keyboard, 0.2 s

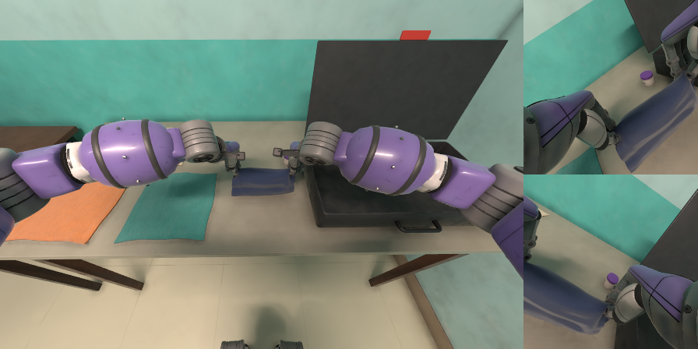R 97 414 382, -7 100 2, 8 -1 100, 0, tips 16 39 124, 22 52 126, 3 44 124, -12 47 122. L -84 414 383, 7 100 0, -14 1 -99, 0, tips 15 -37 125, 21 -51 126, 5 -49 125, -12 -47 122. Base. Head 0 49. Camera 517, 0 75 66, 100 0 0

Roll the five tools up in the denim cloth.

R> f7 s10 L> f6 s10
